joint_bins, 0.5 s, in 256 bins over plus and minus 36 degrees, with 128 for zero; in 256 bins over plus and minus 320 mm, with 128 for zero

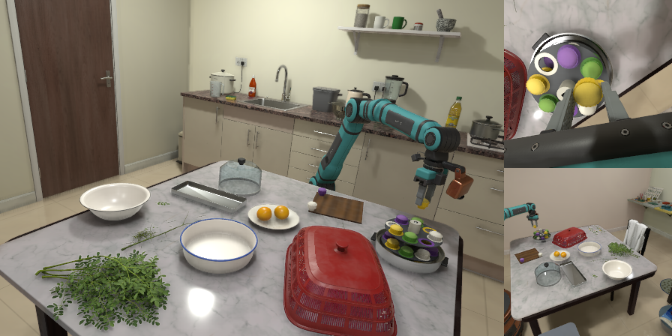R joints -46 23 71 0 86 -19, 640 588 196, 1 0 -100, -90 43 -1, 39. Base. Camera 1876 662 654, -79 -51 -34, -57 82 9

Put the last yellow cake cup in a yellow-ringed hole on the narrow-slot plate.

125 137 127 129 120 131 87 128 128 128
